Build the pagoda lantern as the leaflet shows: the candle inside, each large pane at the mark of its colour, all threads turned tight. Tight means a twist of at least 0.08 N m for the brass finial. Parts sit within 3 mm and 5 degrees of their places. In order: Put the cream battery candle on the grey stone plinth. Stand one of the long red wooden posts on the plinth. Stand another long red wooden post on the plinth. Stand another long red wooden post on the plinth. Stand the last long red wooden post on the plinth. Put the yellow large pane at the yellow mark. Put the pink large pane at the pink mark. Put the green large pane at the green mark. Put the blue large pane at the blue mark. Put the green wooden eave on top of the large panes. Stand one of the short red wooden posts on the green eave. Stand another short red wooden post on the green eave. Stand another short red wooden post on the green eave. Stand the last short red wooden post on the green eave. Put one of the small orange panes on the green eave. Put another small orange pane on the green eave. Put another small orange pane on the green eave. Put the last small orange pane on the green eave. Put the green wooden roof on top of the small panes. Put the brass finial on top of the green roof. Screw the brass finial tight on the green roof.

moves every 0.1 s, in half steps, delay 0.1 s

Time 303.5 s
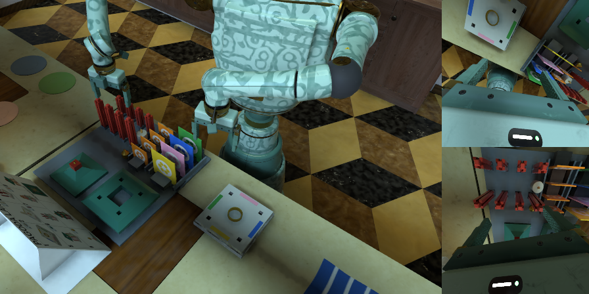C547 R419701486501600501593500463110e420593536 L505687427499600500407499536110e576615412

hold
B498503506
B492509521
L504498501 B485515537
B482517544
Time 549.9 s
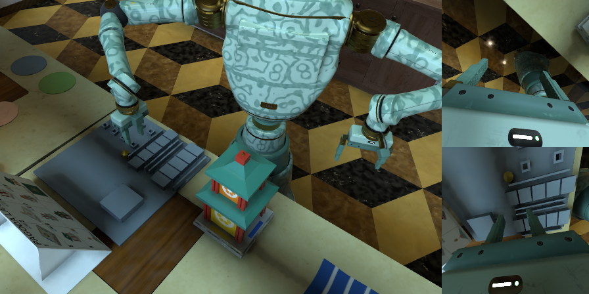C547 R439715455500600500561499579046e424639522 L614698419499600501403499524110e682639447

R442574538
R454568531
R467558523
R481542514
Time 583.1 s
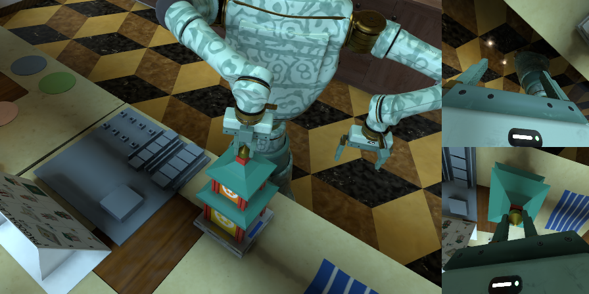C547 R524666398499600500596501472027e479599454 L614698419499600501403499524110e682639447

R502498501500608500500e498498503
R502498501500608500500e499500502
R502498501500610500500
R502498501501604498500
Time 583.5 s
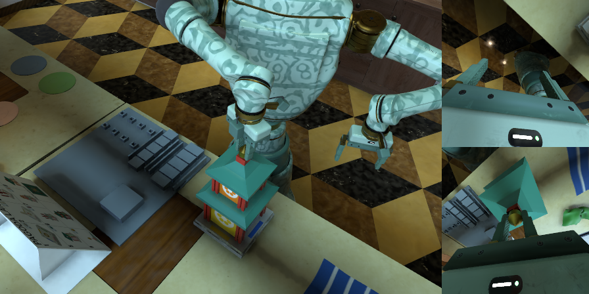C547 R525666398499600500539501408027e480599454 L614698419499600501403499524110e682639447

R502498501501590498500
R500498500500566500500
R499498502500534500500
hold
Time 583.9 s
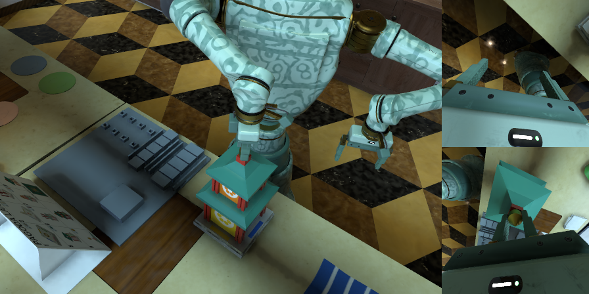C547 R525666398500600500491500400027e483595455 L614698419499600501403499524110e682639447

R499498502500502500500
hold
hold
R502498501500500500510
hold
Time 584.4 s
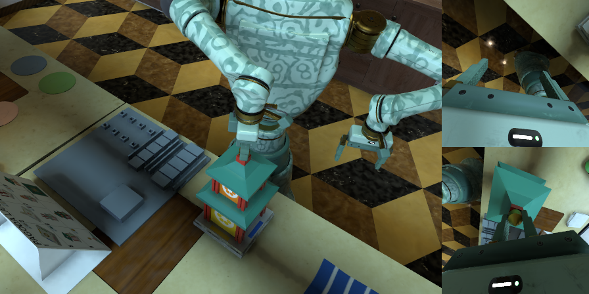C547 R524666398500600500490500401027e482595455 L614698419499600501403499524110e682639447

hold
hold
R499500502500482500500
R499500502499442502500
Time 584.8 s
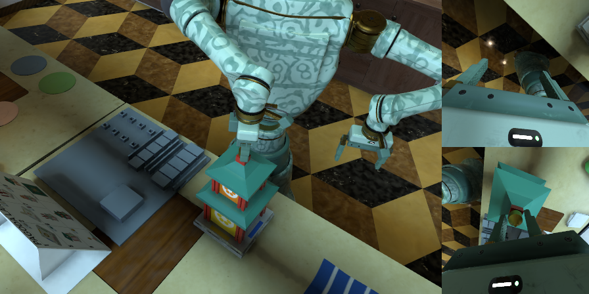C547 R525666398500600500489500401037e483595455 L614698419499600501403499524110e682639447

R499500502497408501500
R499500502500392500500
R497498501500390500500
R500498500500390500500
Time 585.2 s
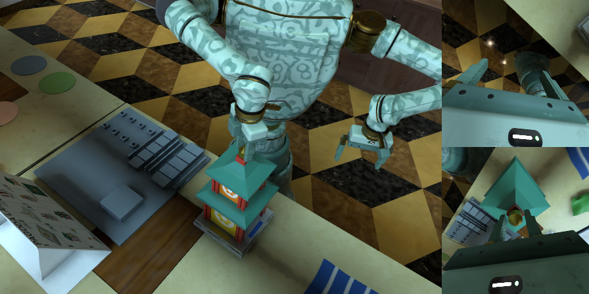C547 R525666398500600500545500411037e479600454 L614698419499600501403499524110e682639447

R500500500499392502500
R499500502499392502500
R499500502500390500500
R499500502500390500500
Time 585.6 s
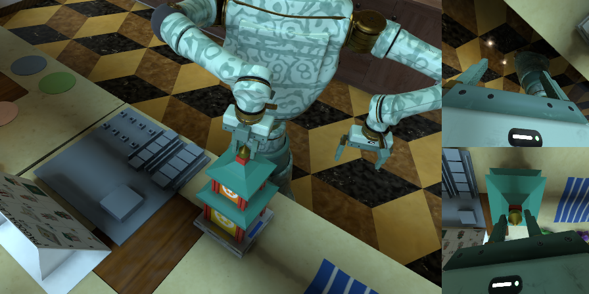C547 R525666398499600500596501471037e476608452 L614698419499600501403499524110e682639447

R500500500499392502500
R500500500499392502500
R499500502500392500500
R499500502500390500500
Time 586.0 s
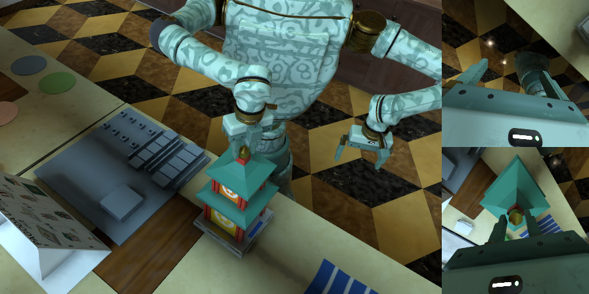C547 R525666398499600500587501549037e474615451 L614698419499600501403499524110e682639447

R499500502499390502500
R502500501499390502500
R502500501500392500500
R499500502500392500500
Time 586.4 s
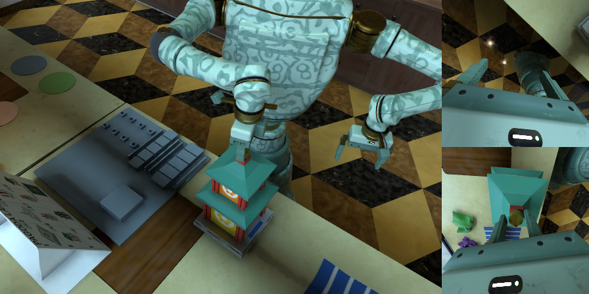C547 R524666398500600500525500597037e474622450 L614698419499600501403499524110e682639447

R499500502499392502500
R499500502499390502500
R500500500500392500500
R500500500500392500500
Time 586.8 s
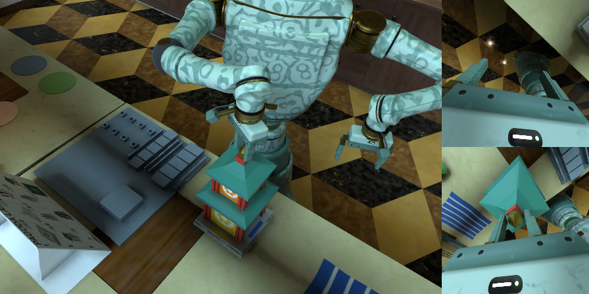C547 R524666398499600500447500585037e475629449 L614698419499600501403499524110e682639447

R502500501500390500500e508522498
R501500503499390502500e503508499
R499500502497392501500e497498501
R499498502500392500500e496498502
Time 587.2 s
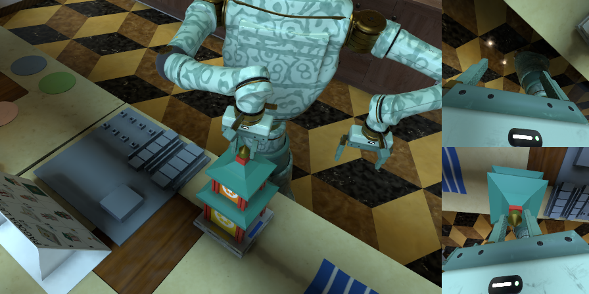C547 R525666398499600500402499521037e477633448 L614698419499600501403499524110e682639447

R500498500500396500500e500498500
R502500501500408500500e500500500
R500498500500426500500e500498500
R499500502500448500500
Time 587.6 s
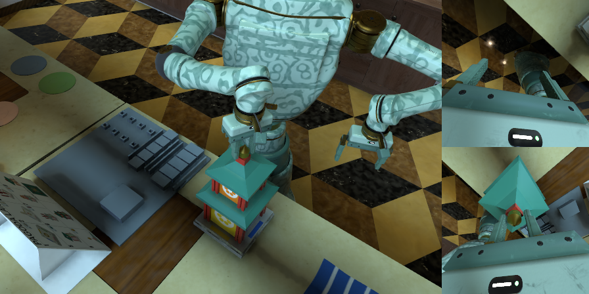C547 R525666398499600500414499449037e477633448 L614698419499600501403499524110e682639447

R499500502500468500486
R501500503500484500500
hold
R500498500
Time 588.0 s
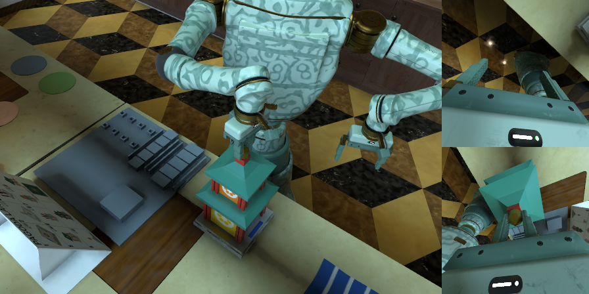C547 R525666398499600500432499427027e477634448 L614698419499600501403499524110e682639447

R500498500500506500500
R500500500500520500500
R500500500500544500500
R500500500498576499500
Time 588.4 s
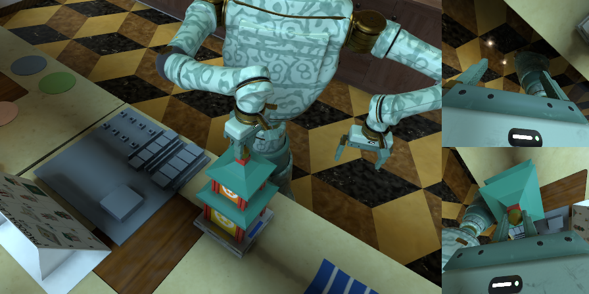C547 R525666398499600500427499432028e477633448 L614698419499600501403499524110e682639447

R500500500498598499500
R500500500501606498500
R500498500501608498500
R500498500500610500500
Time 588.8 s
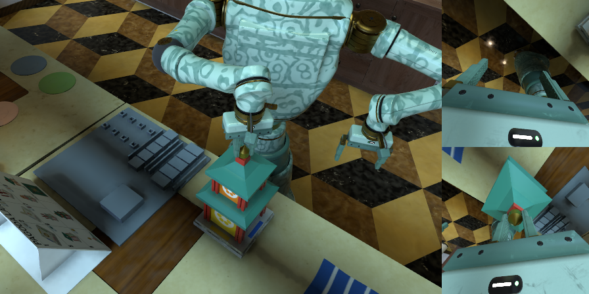C547 R525666398500600500401500490028e475627449 L614698419499600500403499524110e682639447

R500498500500608500500
R500498500500610500500
R499498502500610500500
R499498502500608500500
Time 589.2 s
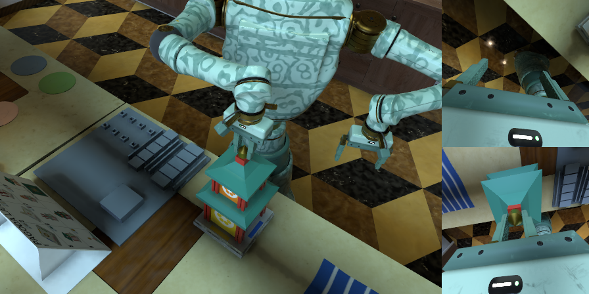C547 R525666398499600500431500572028e474618450 L614698419499600501403499524110e682639447

R500498500501608498500
R500498500501608498500
R502498501500608500500
R501498503500608500500
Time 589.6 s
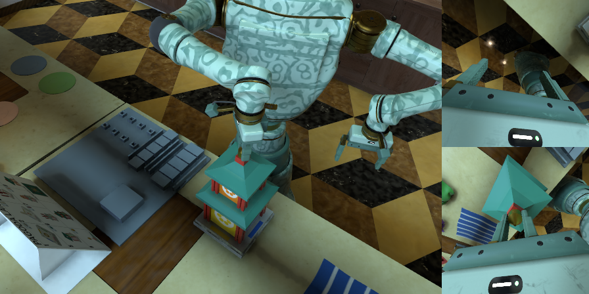C547 R525666398500600500504500600028e475611451 L614698419499600501403499524110e682639447

R499498502501608498500
R499498502501608498500
R501498503501608498500
R502498501500610500500e519462508
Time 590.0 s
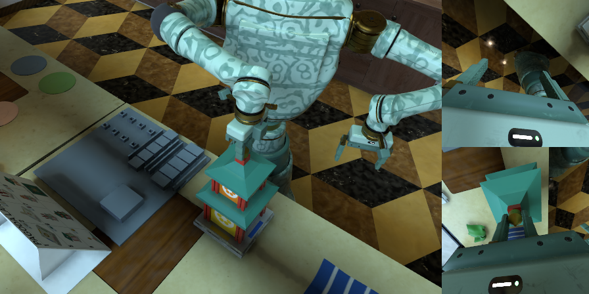C547 R524666398500600500567500574028e476606453 L614698419499600501403499524110e682639447

R502498501503608499500
R501496503501608498500e509482504
R501496503500608500500e502496501
R499498502500608500500e497502501
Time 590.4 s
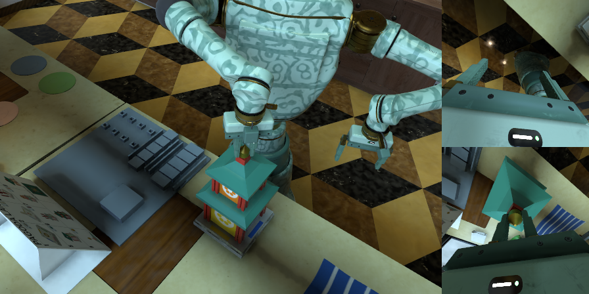C547 R525666398499600500600501493028e479599454 L614698419499600501403499524110e682639447

R500498500501608498500e498504499
R502496501501610498500e500500500
R502496501501610498500e504494501
R502496501500608500500
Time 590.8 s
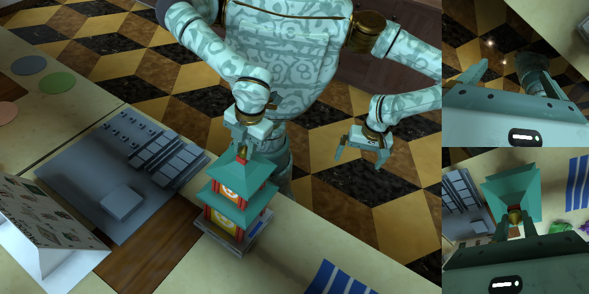C547 R524666398499600500572501430028e479600454 L614698419499600501403499524110e682639447

R501498503500602500500
R501498503498590499500
R502498501498568499500
R500496500500534500500
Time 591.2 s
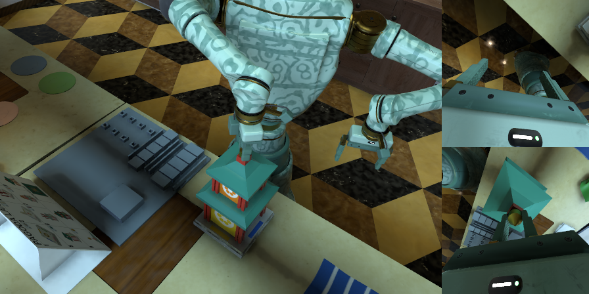C547 R524666398500600500506500400028e482595455 L614698419499600501403499524110e682639447

R500496500500510500500
hold
hold
hold
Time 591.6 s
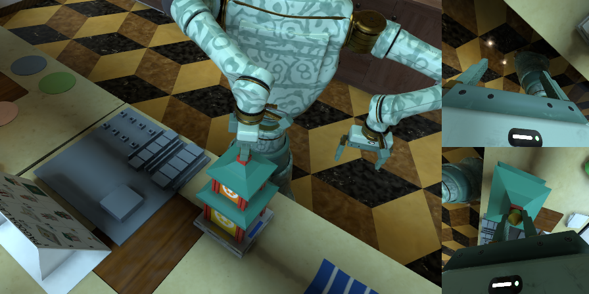C547 R525666398500600500491500400028e483594456 L614698419499600501403499524110e682639447

hold
hold
R502494501
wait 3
R499498502500500500510
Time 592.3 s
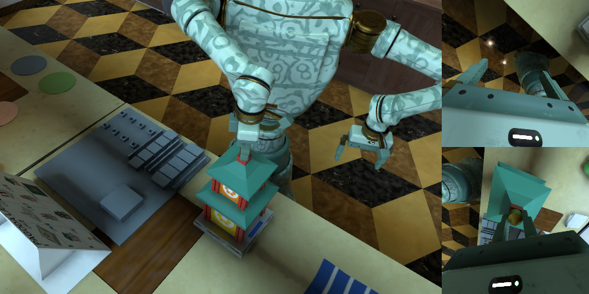C547 R525666398499600500491500400028e483594456 L614698419499600501403499524110e682639447

hold
hold
hold
R500500500500484500500
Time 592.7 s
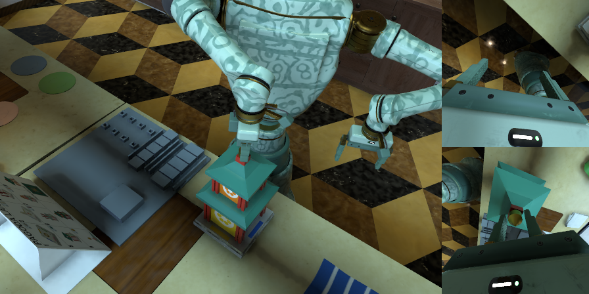C547 R525666398499600500491500400038e483594456 L614698419499600501403499524110e682639447

R502498501500446500500
R499498502500412500500
R499500502500398500500
R499502502500396500500
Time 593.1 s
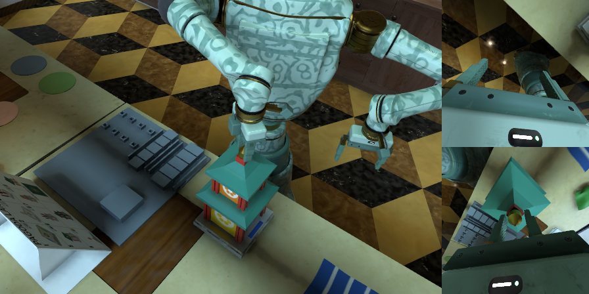C547 R525666398500600500535500406038e481597455 L614698419499600501403499524110e682639447

R499500502500396500500
R499500502499396502500
R500500500497396501500
R500500500500396500500
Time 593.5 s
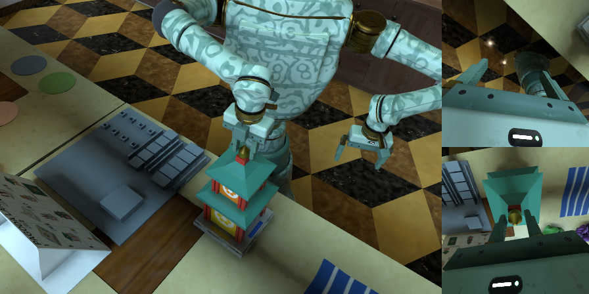C547 R525666398500600500594500466038e476606452 L614698419499600501403499524110e682639447

R499500502500396500500
R499500502499396502500
R499498502499394502500
R499498502500396500500
